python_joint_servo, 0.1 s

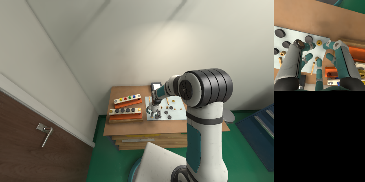R joints -32 33 117 1 30 -41, 452 247 955, -1 0 -100, 30 96 0, 45, tips 0 -32 147, 28 -9 146, 18 24 146, -18 24 146, -28 -9 146. Torso joints 796. Base. Camera 14 219 1738, 60 25 -76, 39 -92 0
arm.servo_j([-0.558, 0.579, 2.037, 0.012, 0.530, -0.724])
arm.gripper.move(0.045)
arm.move_thumb(0.000, -0.032, 0.147)
arm.move_index(0.028, -0.009, 0.146)
arm.move_middle(0.018, 0.024, 0.146)
arm.move_ring(-0.018, 0.024, 0.146)
arm.move_little(-0.028, -0.009, 0.146)
torso.move(0.796)
base.move(0.000, 0.000, 0.000)

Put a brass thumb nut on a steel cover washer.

arm.servo_j([-0.560, 0.658, 2.021, 0.004, 0.466, -0.720])
arm.gripper.move(0.047)
arm.move_thumb(0.000, -0.031, 0.146)
arm.move_index(0.030, -0.010, 0.146)
arm.move_middle(0.018, 0.026, 0.147)
arm.move_ring(-0.019, 0.025, 0.147)
arm.move_little(-0.030, -0.010, 0.146)
